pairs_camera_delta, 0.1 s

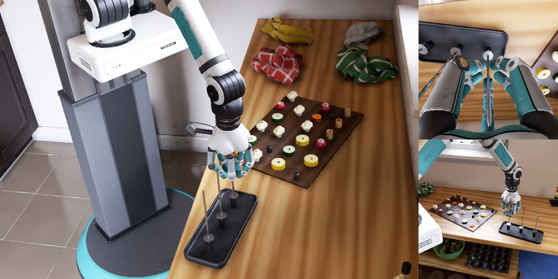R 57 82 1316, 8 80 60, 95 -24 20, 21, tips 0 -19 146, 18 -6 147, 11 15 147, -11 15 146, -17 -6 147. Base. Camera 1797, -8 -80 -59

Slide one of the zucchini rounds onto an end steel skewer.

position x=-3 y=-35 z=-26 rotation rx=+0.0 ry=+0.4 rz=+0.3 grip=+20 thumb thumb_x=+0 thumb_y=-11 thumb_z=+0 index index_x=+11 index_y=-4 index_z=+0 middle middle_x=+7 middle_y=+9 middle_z=+0 ring ring_x=-7 ring_y=+10 ring_z=+0 little little_x=-11 little_y=-4 little_z=+0 | base forward=+0 left=+0 turn_left=+0.0
